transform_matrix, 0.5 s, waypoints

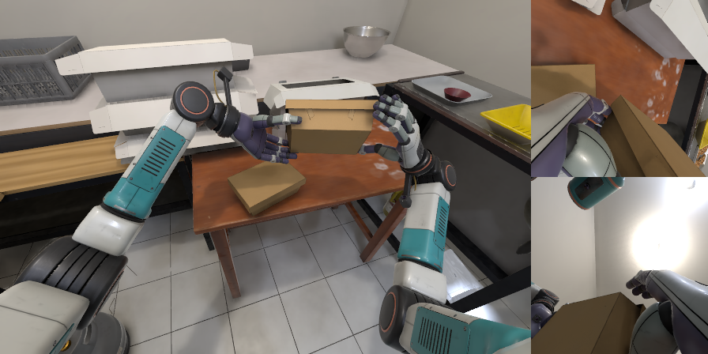R 475 -334 220, 68 73 9, -35 22 91, 93, tips 15 -25 115, 21 118 110, 4 119 114, -13 122 108, -29 114 89. L 533 -209 201, -46 -89 3, -38 23 90, 93, tips 15 11 121, 22 -107 117, 4 -98 123, -12 -97 119, -28 -95 102. Camera 169 -25 474, 67 -22 -71, -30 -95 0
right matrix: -0.646 -0.347 0.680 0.475 0.650 0.218 0.728 -0.334 -0.401 0.912 0.085 0.220; gripper: 0.093; thumb: 0.015 -0.025 0.115; index: 0.021 0.118 0.110; middle: 0.004 0.119 0.114; ring: -0.013 0.122 0.108; little: -0.029 0.114 0.089
left matrix: 0.803 -0.377 -0.462 0.533 -0.402 0.229 -0.887 -0.209 0.439 0.898 0.032 0.201; gripper: 0.093; thumb: 0.015 0.011 0.121; index: 0.022 -0.107 0.117; middle: 0.004 -0.098 0.123; ring: -0.012 -0.097 0.119; little: -0.028 -0.095 0.102

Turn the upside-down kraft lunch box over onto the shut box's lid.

right matrix: -0.644 -0.248 0.724 0.450 0.703 0.182 0.688 -0.392 -0.302 0.952 0.057 0.224; thumb: 0.014 -0.025 0.115; middle: 0.004 0.120 0.114; ring: -0.013 0.120 0.110; little: -0.029 0.114 0.088
left matrix: 0.722 -0.593 -0.357 0.539 -0.308 0.186 -0.933 -0.171 0.620 0.783 -0.048 0.187; gripper: 0.084; thumb: 0.015 -0.013 0.123; index: 0.021 -0.090 0.122; middle: 0.004 -0.086 0.123
